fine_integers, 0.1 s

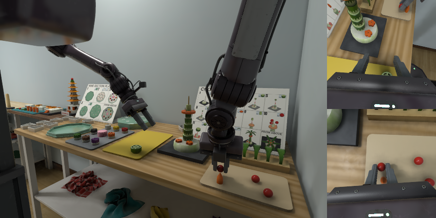R 281 -439 821, 43 0 -90, 0 -100 0, 20. L 367 -144 904, 0 -65 -76, -100 -1 0, 61. Base. Camera -249 -471 1095, 91 38 -18, 39 -92 0
28058,-43863,82092,30641,68,6870,2014,36722,-14416,90363,18206,-18094,6641,6071,0,0,0

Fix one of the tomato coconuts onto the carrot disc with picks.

29773,-41843,85170,30612,-273,6860,1744,36731,-14389,90365,18206,-18091,6644,6071,7,-3,3
